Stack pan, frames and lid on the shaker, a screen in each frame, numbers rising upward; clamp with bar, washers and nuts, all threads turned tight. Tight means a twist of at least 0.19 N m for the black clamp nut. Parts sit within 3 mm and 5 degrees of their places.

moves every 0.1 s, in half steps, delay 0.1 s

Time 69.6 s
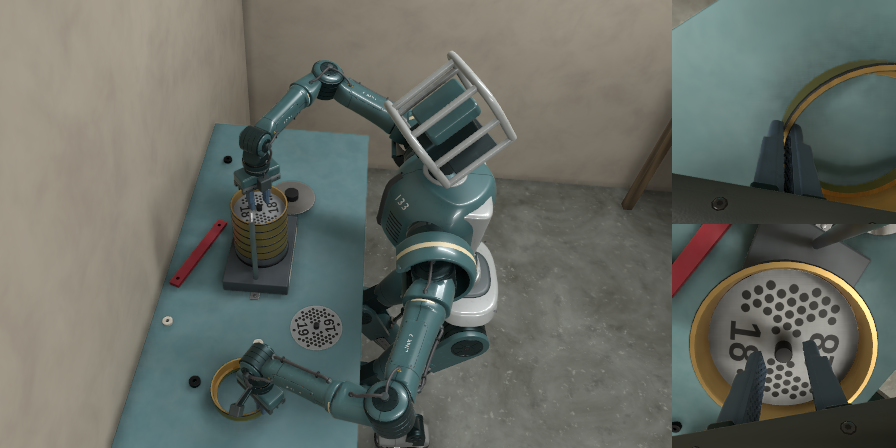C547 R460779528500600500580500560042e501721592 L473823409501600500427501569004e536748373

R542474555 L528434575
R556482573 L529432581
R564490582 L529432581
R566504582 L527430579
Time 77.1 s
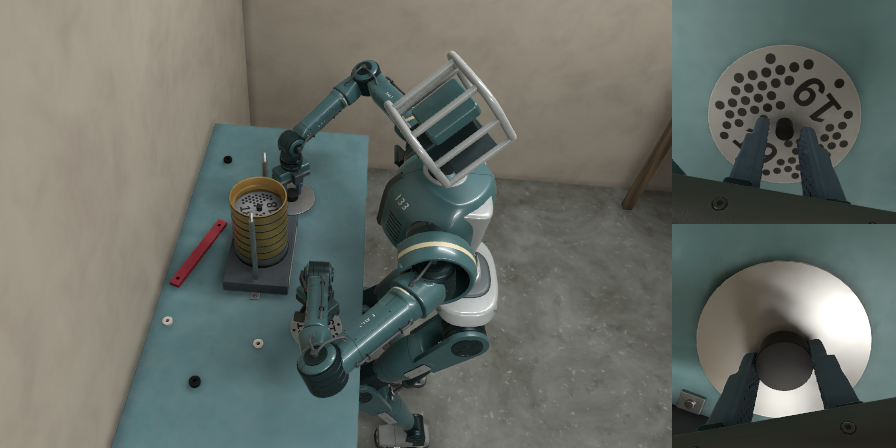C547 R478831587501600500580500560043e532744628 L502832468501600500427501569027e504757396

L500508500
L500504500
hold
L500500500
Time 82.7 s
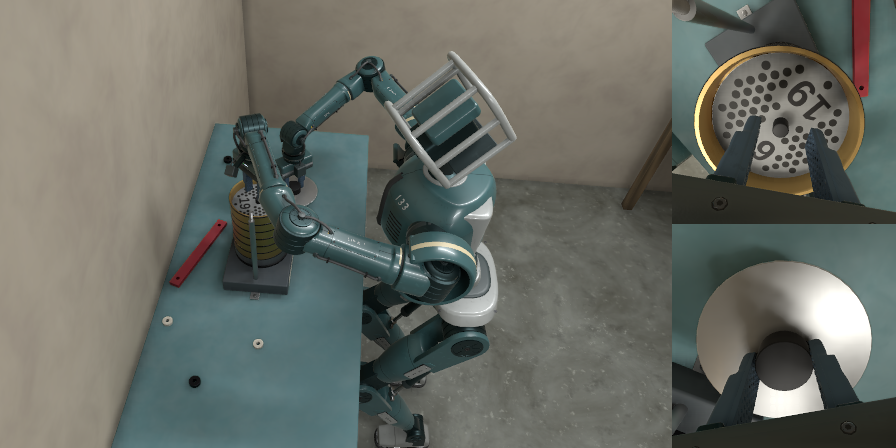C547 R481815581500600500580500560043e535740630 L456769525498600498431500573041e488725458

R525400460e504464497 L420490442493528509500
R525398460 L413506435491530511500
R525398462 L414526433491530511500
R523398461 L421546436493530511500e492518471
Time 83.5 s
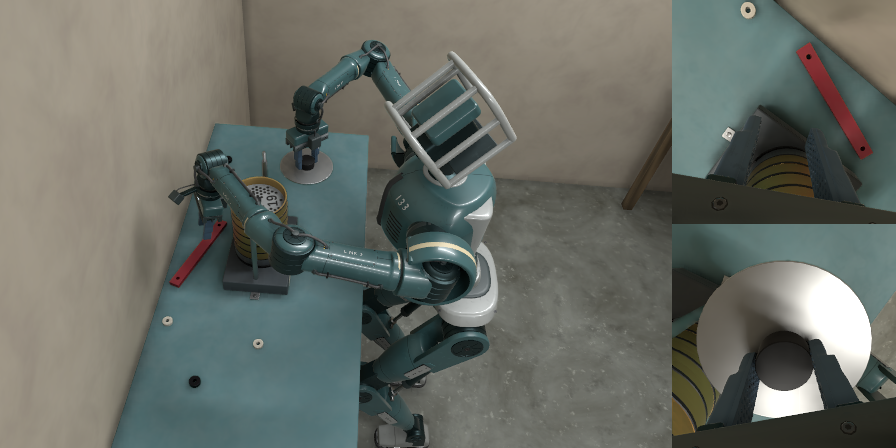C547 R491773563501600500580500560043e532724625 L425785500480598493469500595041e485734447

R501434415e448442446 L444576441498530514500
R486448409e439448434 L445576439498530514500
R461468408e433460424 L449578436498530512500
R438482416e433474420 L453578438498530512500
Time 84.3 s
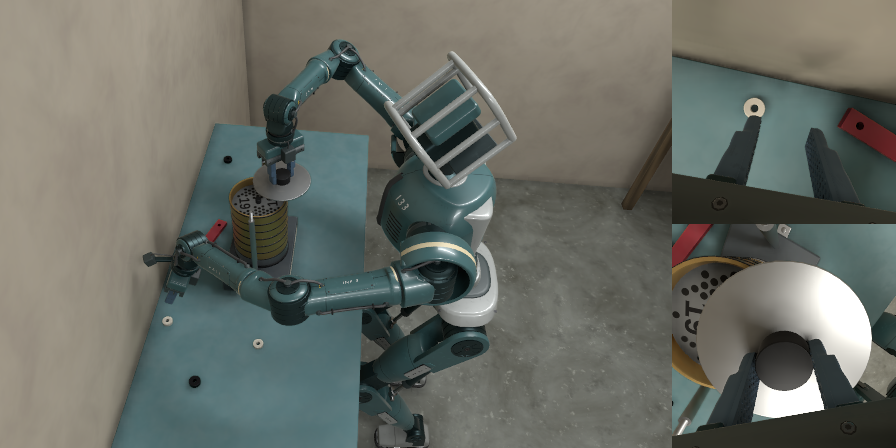C547 R470762531501600500580499560043e507712595 L405818474461592505512500599041e487752429

R435524479 L481560466501520510500
R458526490 L489544481501514506500
R480516499 L495520493
R492506501 L500506498500502502500
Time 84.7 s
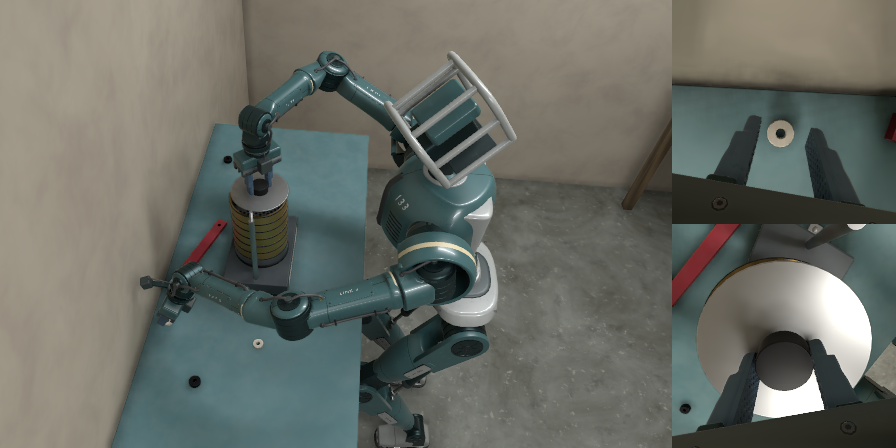C547 R460766527501600500580499560043e503715589 L402828469458590510523500597041e488758427

hold
hold
R500506500 L500510502500500500496
R500514500 L500520502
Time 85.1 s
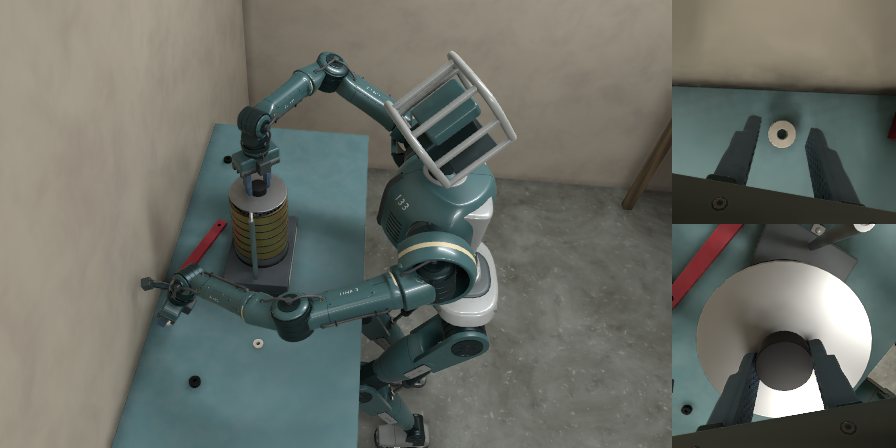C547 R459767527500600500580500560043e502715589 L402829469457590511523500597037e488759427

R500516500 L500524502500500498500
R500514502 L498518500
R500508502 L500514502
R500504500 L500508500
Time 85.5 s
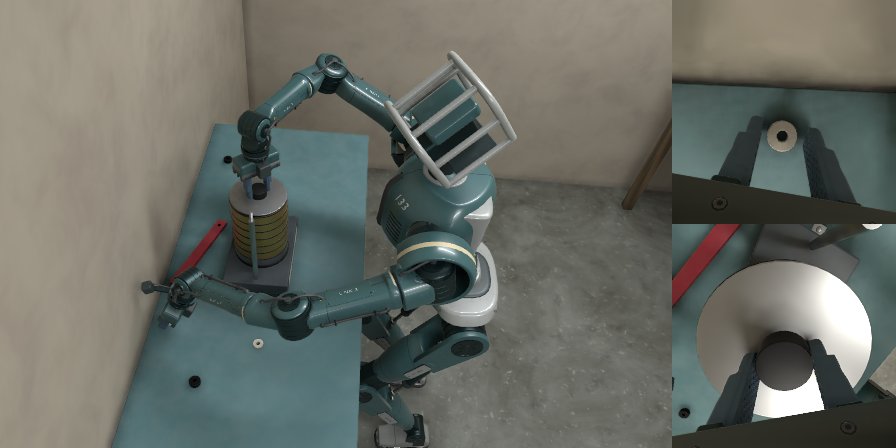C547 R460770527501600500580500560043e502717589 L402833470458590510523500597037e488761428

hold
R500500500 L500500500
R500500500500500500512 L500500500500500500464
hold
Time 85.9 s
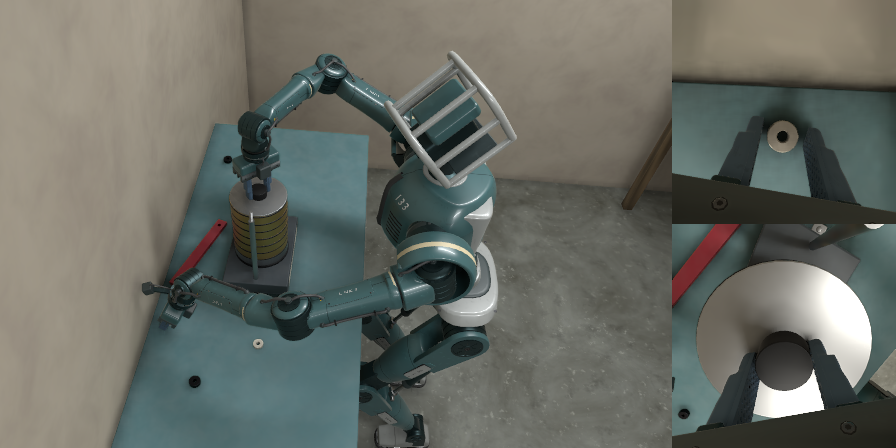C547 R460770527501600500580500560043e502717590 L402833470458590510523500597036e488762429

hold
hold
R500498500
R500486500
R498472500500500500489
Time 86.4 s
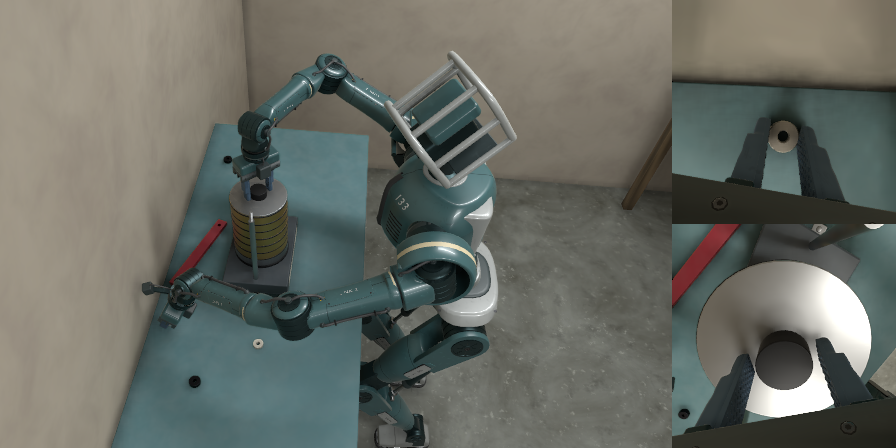C547 R460770527501600500580500560055e502717590 L402833470458590510523500597025e488762429

R494464501498504498500
R486466504496508497500
R463474509491514493500
R441482514487522492500
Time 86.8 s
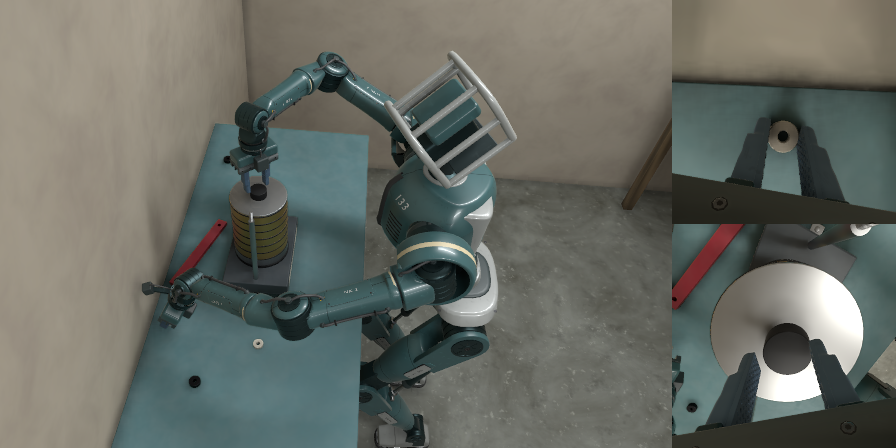C547 R457763528502600497582500557044e502715588 L402833470458590510523500597025e488762429

R426494518483528490500
R418504521481530491500
R416516521481530491500
R418528519481530493500
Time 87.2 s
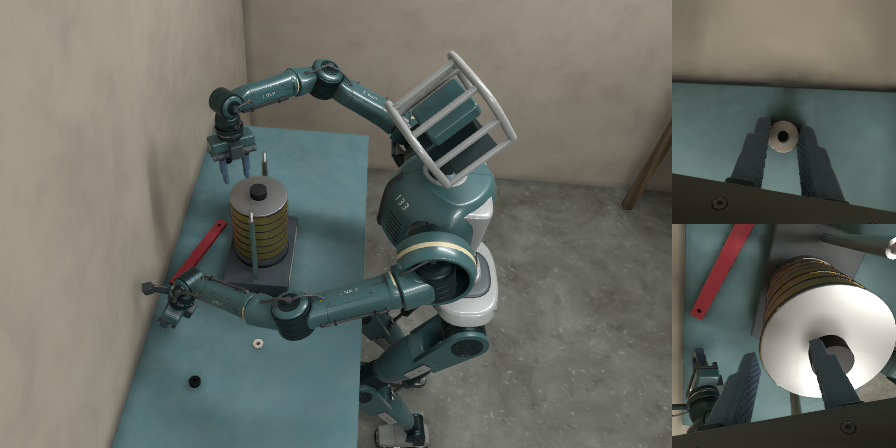C547 R441762532508598484592499539044e497721582 L402833470458590510523500597025e488762429

R427546514479530495500
R439560508477530497500
R452572500478530499500
R463580495480530499500
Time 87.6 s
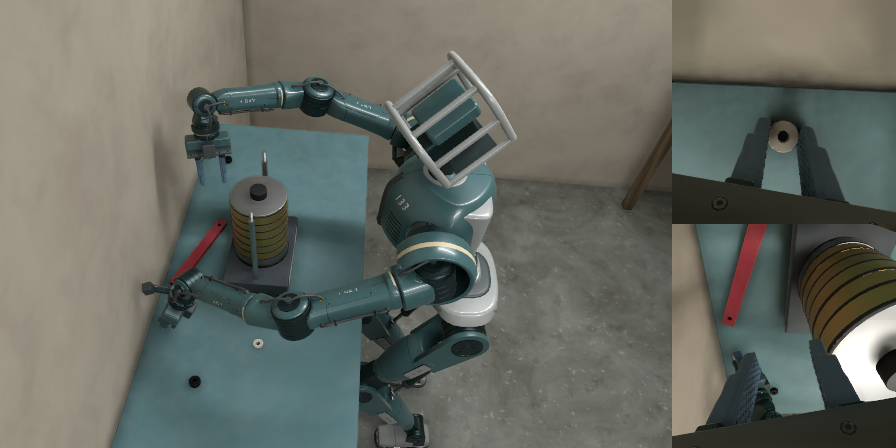C547 R427772534506594467598500518044e494731577 L402833470458590510523500597025e488762429

R470584490480530499500
R476584485478530499500
R479584483478530501500e506552529
R480584485478532503500e506548531
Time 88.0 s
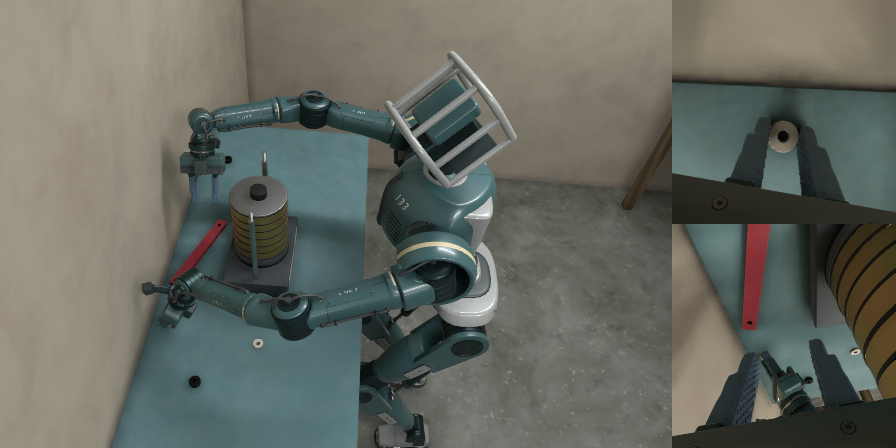C547 R421790532499588452600499496044e494743581 L402833470458590510523500597025e488762429

R478584483478532505500 Le498494500
R476584485478530505500
R476578487478528505500
R480572489481526507500
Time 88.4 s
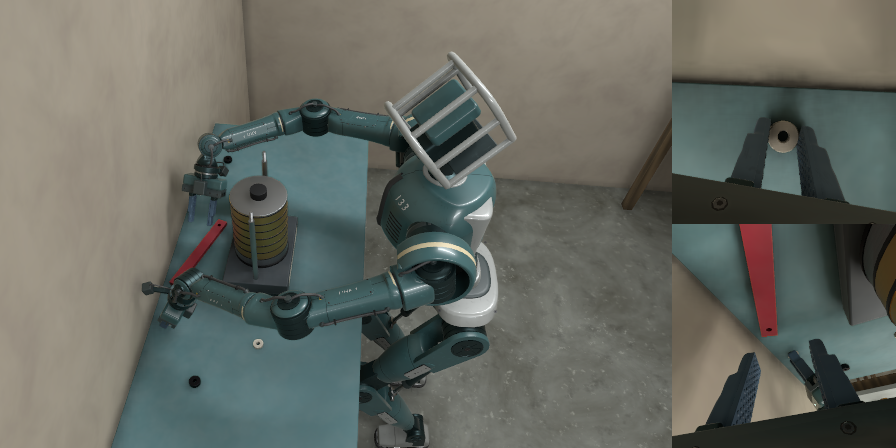C547 R417806529486580442597500477044e495751585 L402833470458590510523500597025e488761429

R485556492485520506500
R491538495490514503500
R496518499
R500506500
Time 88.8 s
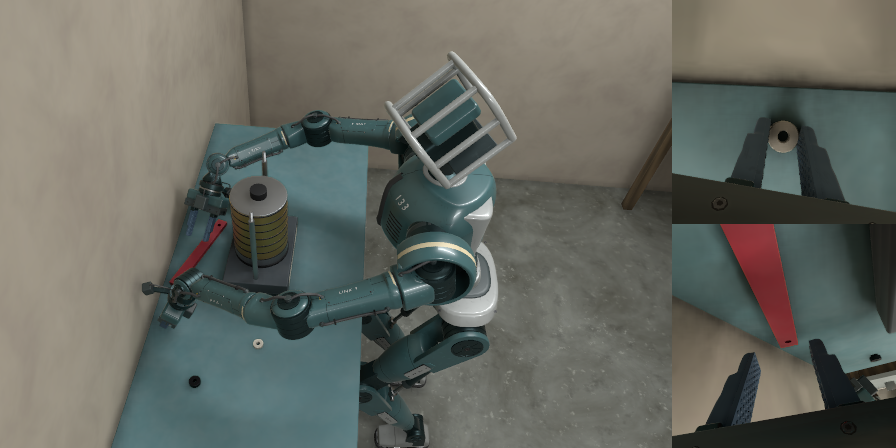C547 R414819527474572436592499462044e497761586 L402833470458590510523500597025e488761429

hold
hold
R500522500500500502496
R500542500
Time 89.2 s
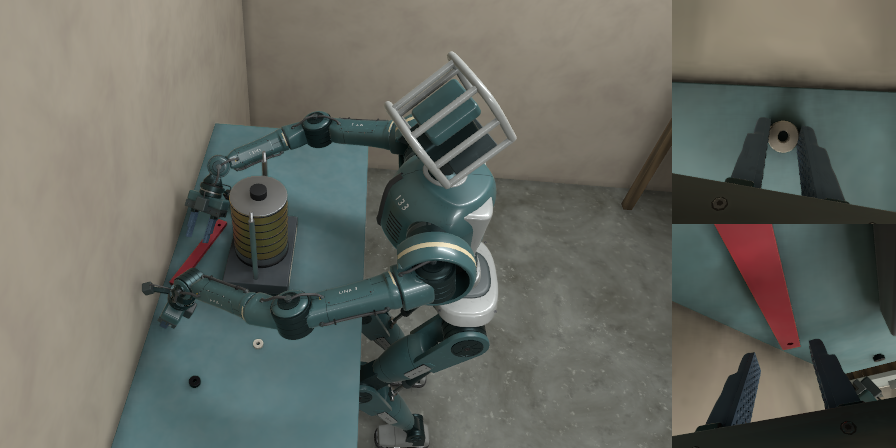C547 R414820527473572436592500462044e497762586 L402833470458590510523500597025e488761429

R500554498
R500550498
R500540500
R500526500
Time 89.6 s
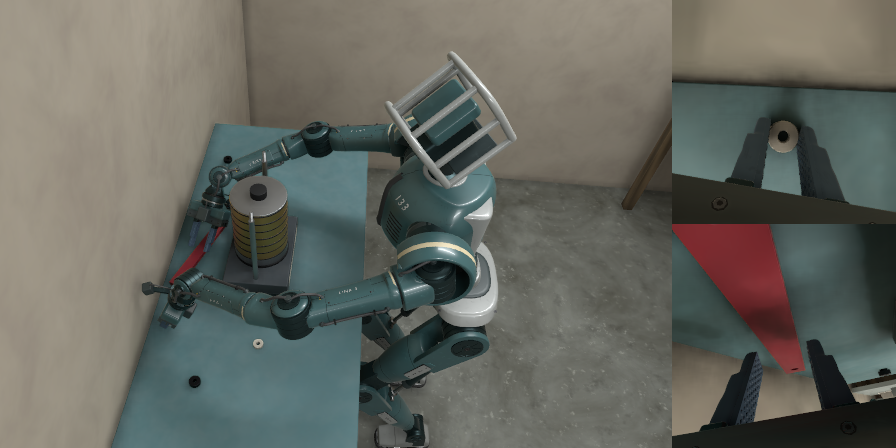C547 R414830527473572436592500462040e497767582 L402833470458590510523500597025e488761429

R500514500
R500508500
hold
hold
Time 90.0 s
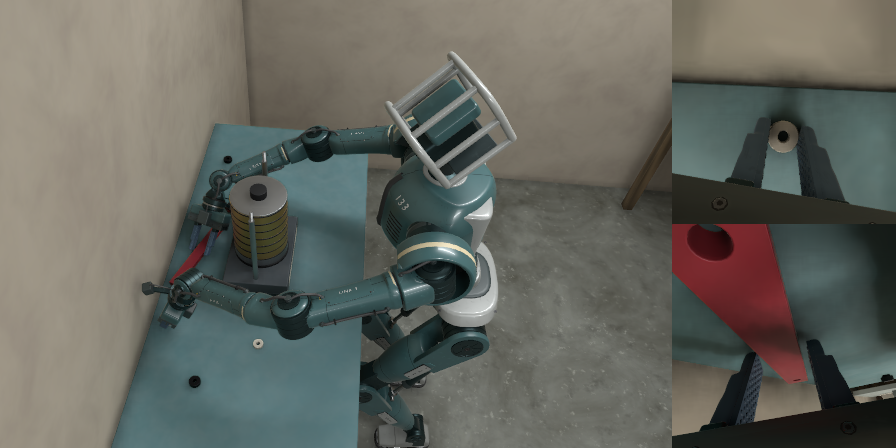C547 R414833527473572436592500462040e497769580 L402833470458590510523500597025e488761429

R498498500500500500460
hold
R500500500
hold
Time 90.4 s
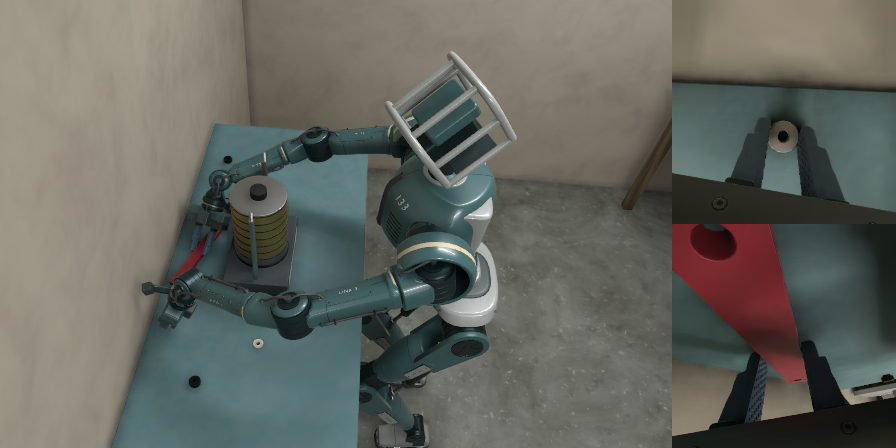C547 R414833527473572436592500461029e497769580 L402833470458590510523500597025e488761429

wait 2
R500498500
R500486500
R502468502500498500500
R505440507498496500500
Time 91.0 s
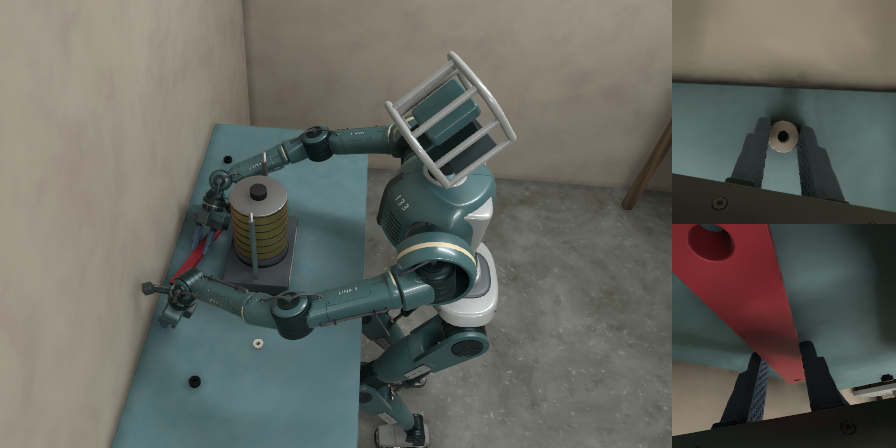C547 R414831527473572436592500462029e497767582 L402833470458590510523500597025e488761429

R510418515498494500500
R515402518500490500500
R517396518500490500500
R518394516500490500500
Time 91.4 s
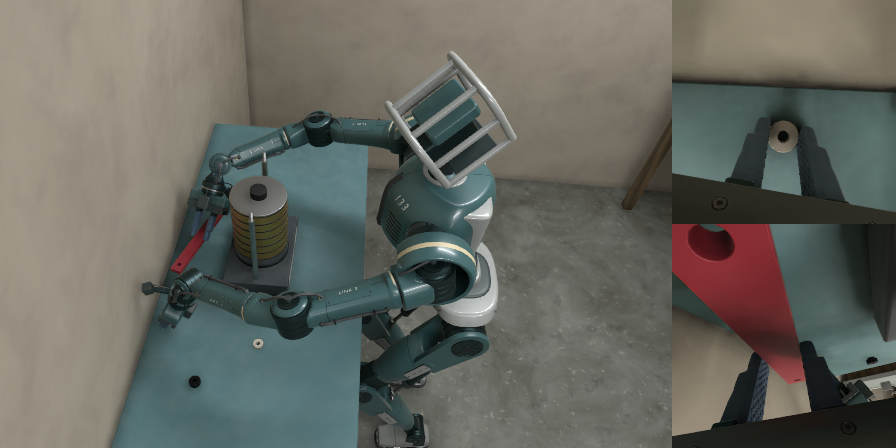C547 R416814530477572435594500467029e498757591 L402833470458590510523500597025e488761429

R518392512498490500500
R518392502498490500500
R521394493500490500500
R529396488500488500500
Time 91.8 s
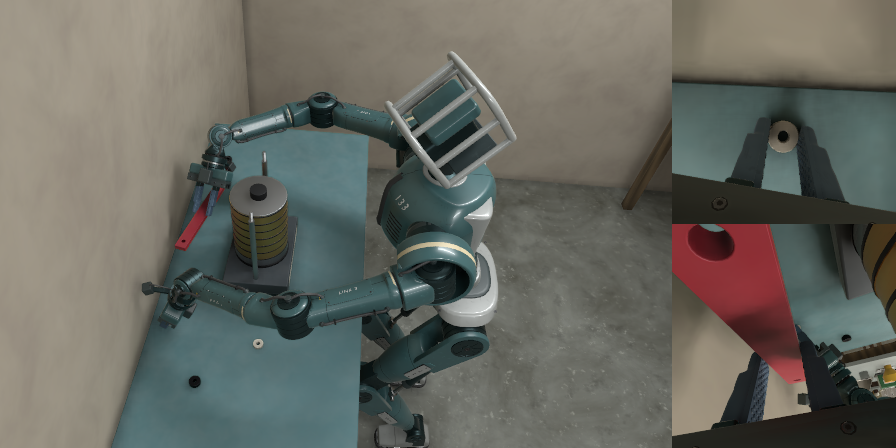C547 R420792531481572433596500473029e500747597 L402833470458590510523500597025e488761429

R536400485500488500500e510446515
R545402486500490498500
R553404487498490498500
R559410492498490500500
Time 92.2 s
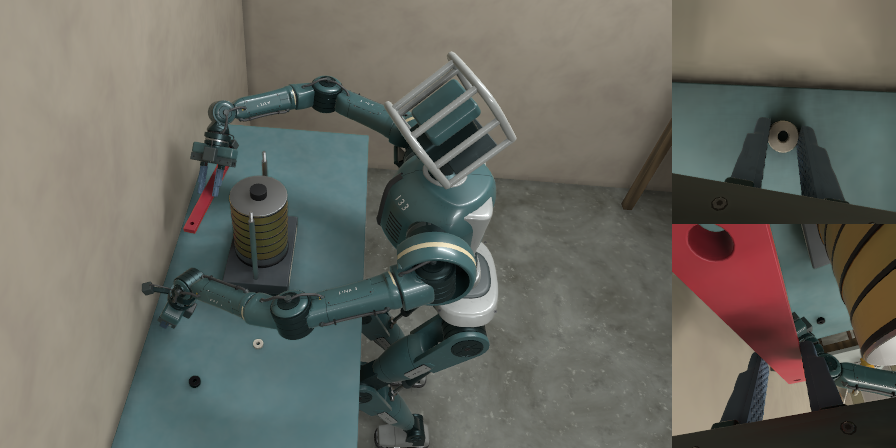C547 R428771528487572432598500481029e503736601 L402833470458590510523500597025e488761429

R566416495500490500500
R578428494500490500500
R588442492500488500500
R590468494500490500500
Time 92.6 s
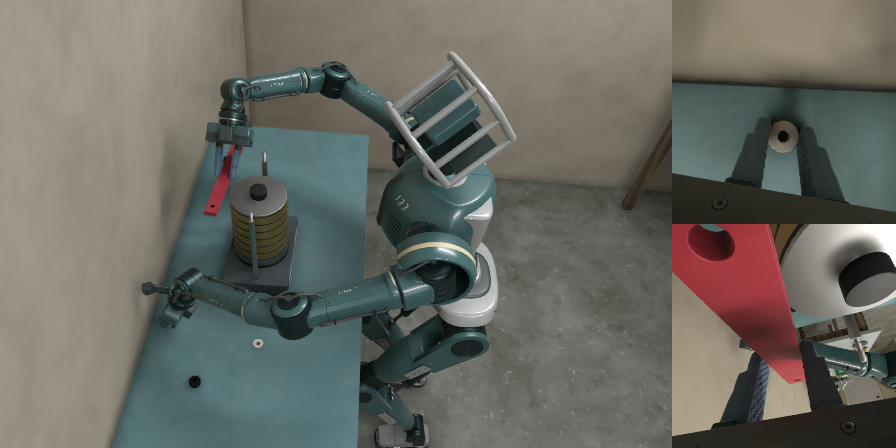C547 R443754527492572431599500488029e509730608 L402833470458590511523500597025e488761429

R582492497498492498500e538496541
R560514498498492498500
R534524497
R514518498
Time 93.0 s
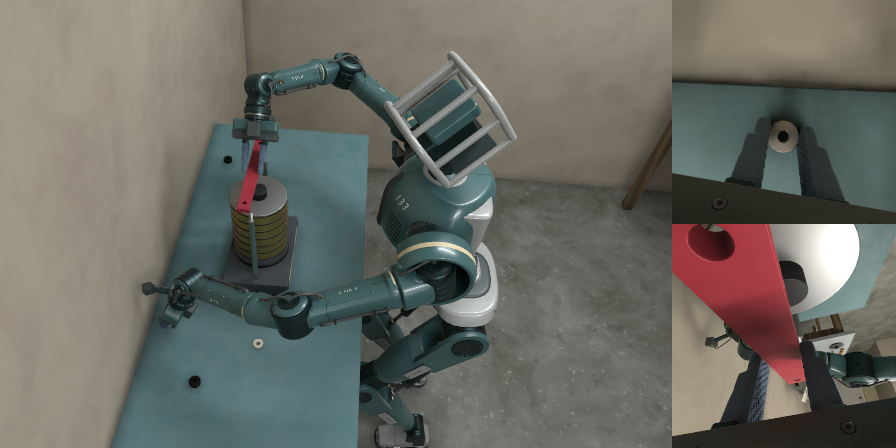C547 R459753526496572430600499494029e515730614 L402833470458590510523500597025e488761429

hold
hold
hold
R500502500
R498508500
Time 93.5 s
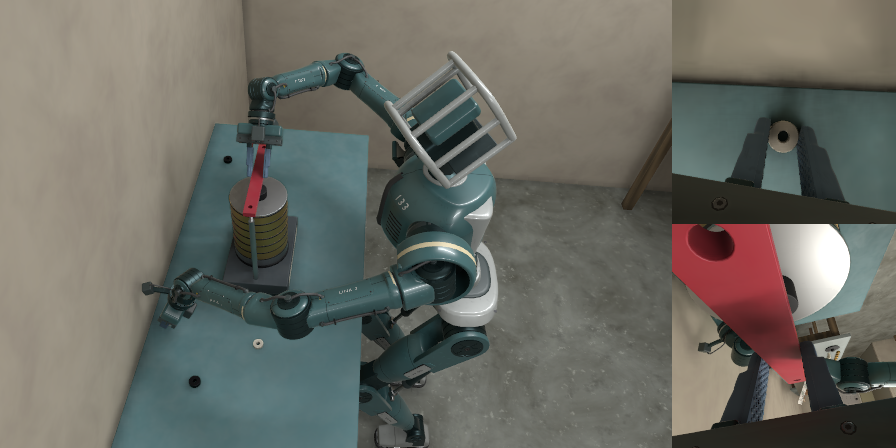C547 R459755526497572430600499494029e515731615 L402833470458590510523500597025e488761429

R498510500
R498510500
R500510500
R500510500
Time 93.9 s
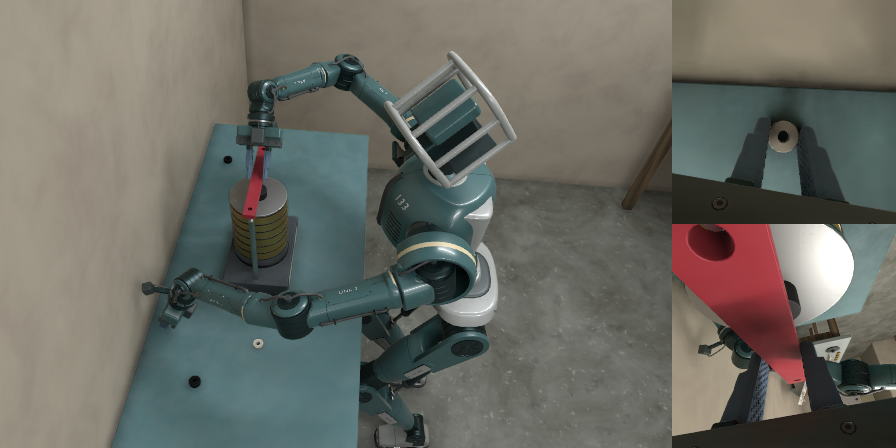C547 R459757526497572430600499494029e515732615 L402833470458590510523500597025e488761429

R500510500
R500510500
R500510502
R500510502
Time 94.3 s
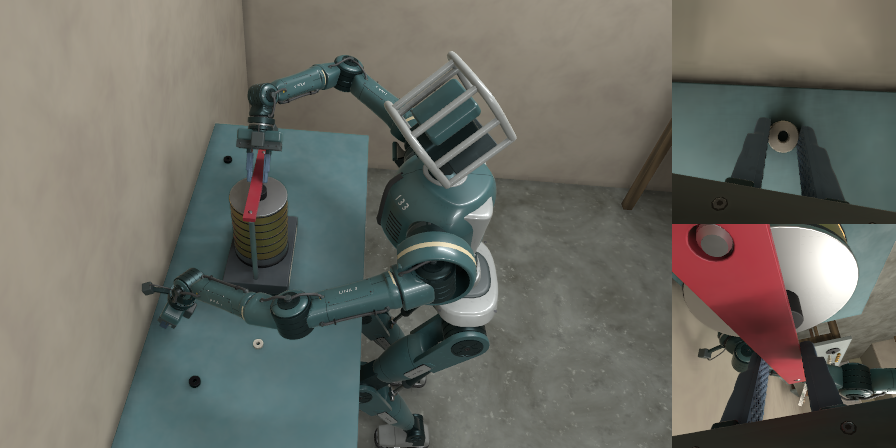C547 R459760526497572430600499495029e515733615 L402833470458590510523500597025e488761429

R500512500
R500510498
R500510500
R500510500
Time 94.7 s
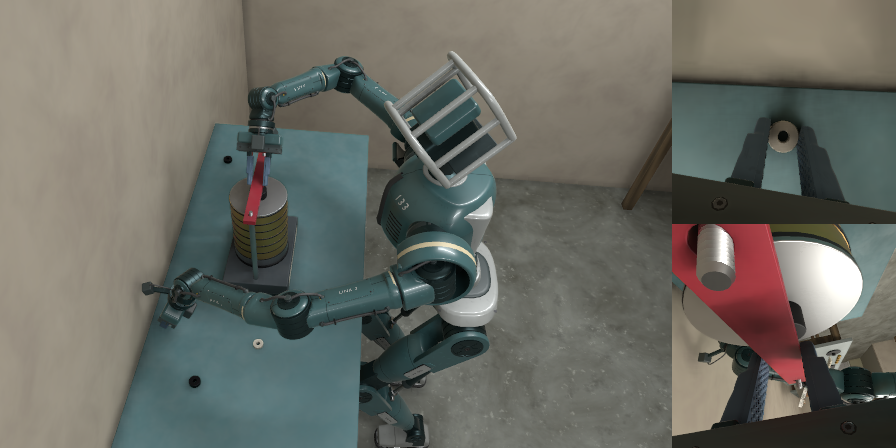C547 R459762526497572430600499495029e515734615 L402833470458590510523500597025e488761429

R500508500
R500506500500498500512
hold
R500502500500500500500
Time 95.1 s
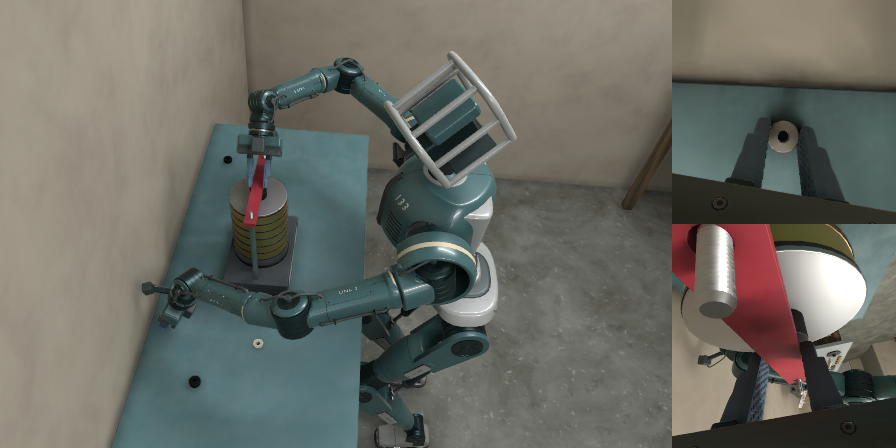C547 R459764526497572430600499495033e515735616 L402833470458590510523500597025e488761429

hold
hold
hold
R500486500 L502486502
R498474502 L507468505500502500500
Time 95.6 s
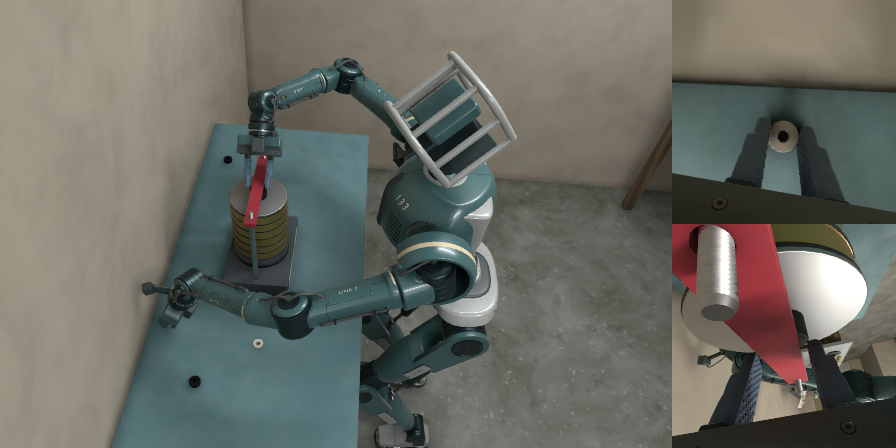C547 R459763526497572430600499495041e515735615 L402832470458590510523500597025e488760429

R494468513502506500500 L518446516500504500500
R483472526502514500500 L530430526500508500500
R467480553502522500500 L541418535500510500500
R454490575504530499500 L546414540500512500500
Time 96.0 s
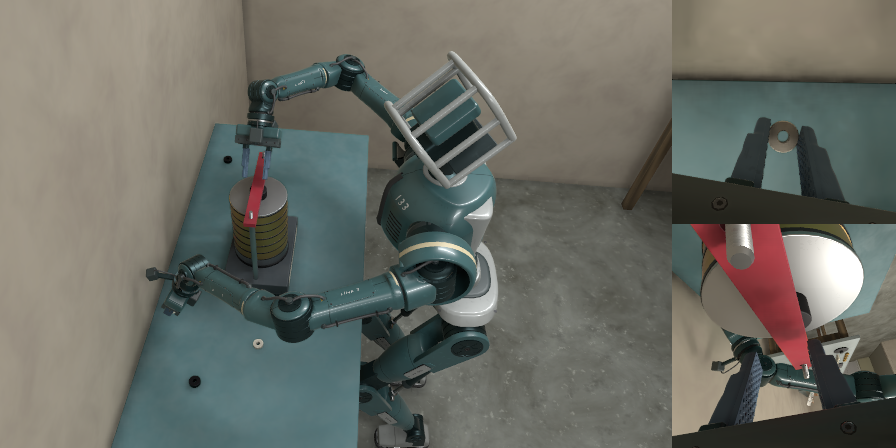C547 R455757532491573432599499486041e517732617 L408819475458590513528500596025e489753422

R448500590504534499500e529490522 L548414544500512500500e503448479
R446508594504536499500 L549414546500512498500
R450522596506536499500 L547412546500512498500
R456536595506538497500 L545412548502512500500
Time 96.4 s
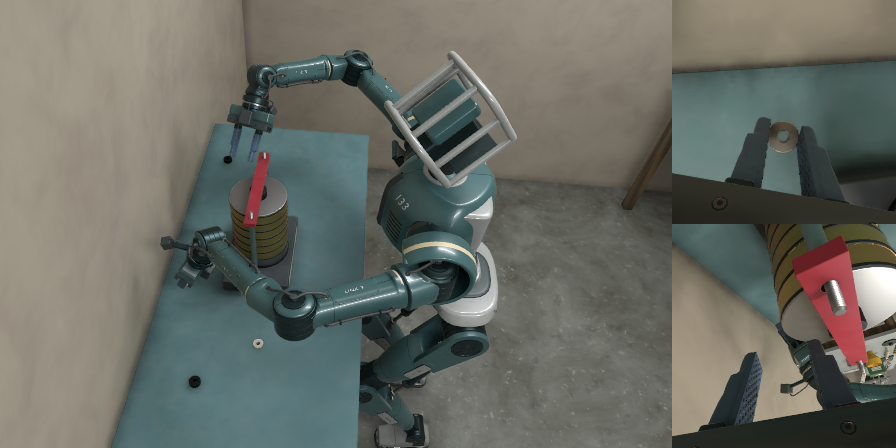C547 R444759551475575439592499461041e523732621 L418800484460590516537500593025e490742418

R462550592506538497500 L545414550500512500500
R467560587504536497500 L545416552500512500500e500454512
R473568584504536497500 L544418557500512498500e499452520
R477572584504538497500 L542418559500510498500
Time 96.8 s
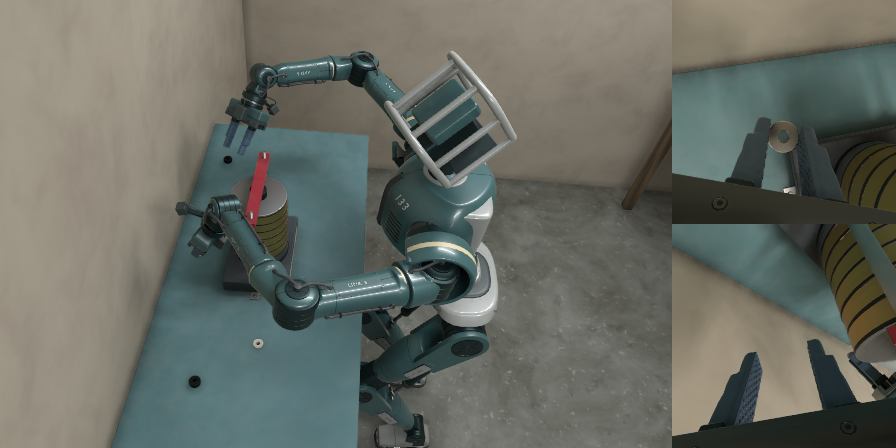C547 R437771570461577450578499438041e528735626 L428782495461590519544500590025e490733420

R477570582506538497500 L541422565500512500500
R477570584506538497500 L540428571500512500500
R475568584504536497500 L541436577500512500500
R475570584501536496500 L540444583500512500500e498464559
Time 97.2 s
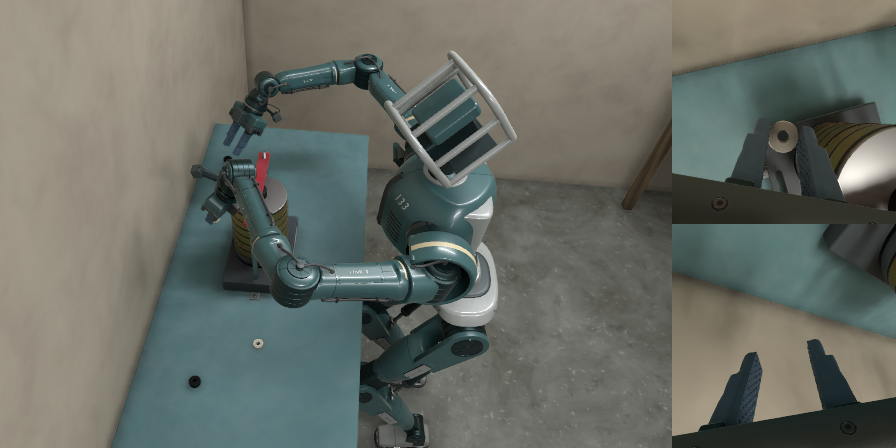C547 R433784586452580463561500421041e531738628 L435768508463590522551500586025e489727426

R473570584503538496500 L542452589500512500500
R475570582503538496500e491512495 L542456589500510500500
R475570580503536496500e487512492 L547460591502512500500
R475572582501536496500e480516487 L549462590502512500500
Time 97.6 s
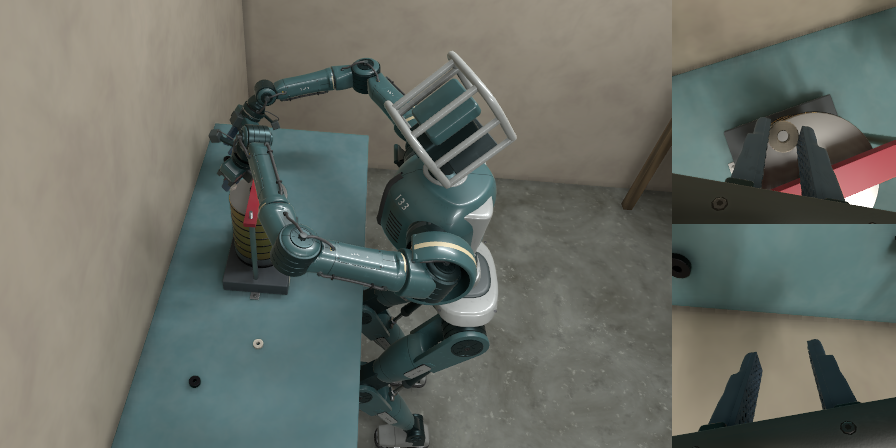C547 R427801606447582480534500406041e529743627 L446757529465590526559500581025e489719444

R476574580501538496500e476520485 L549464592500512500500
R478574580501538496500e473522481 L549466590500512502500
R481572571501534496500 L548472586500510502500
R484570561501532496500 L545480577500510500500
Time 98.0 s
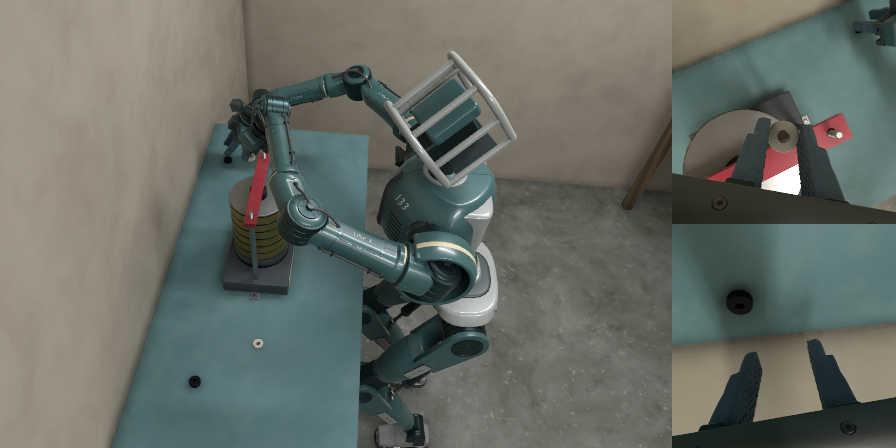C547 R422817622446584495509500400041e523748623 L456750548467590528565500576025e492715460

R488558542502524498500 L534494558500508500500
R493542525502516498500 L521504536502506500500
R497520510 L508504517
R498506502500504500500
